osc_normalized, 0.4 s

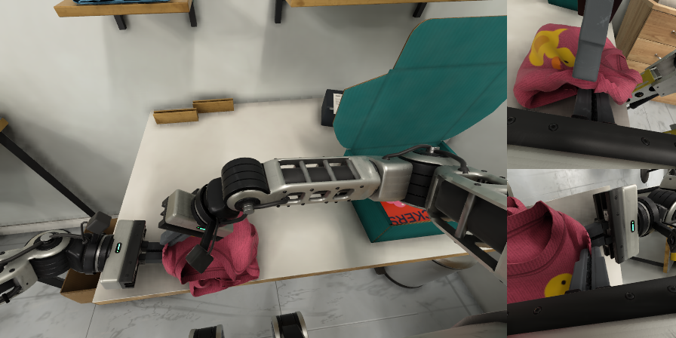R 298 124 851, 1 70 -71, 1 71 70, 3. L 285 112 808, -2 -95 -31, -100 3 0, 4. Base. Head -8 50. Camera 116 -11 1247, 64 -9 -77, -14 -99 0

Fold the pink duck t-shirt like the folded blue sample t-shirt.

[0.005, 0.019, -0.005, -0.010, 0.008, -0.009, 1.00, 0.002, 0.024, 0.001, 0.014, -0.001, 0.004, 0.99, 0.000, 0.000, 0.000, 0.000, 0.000]
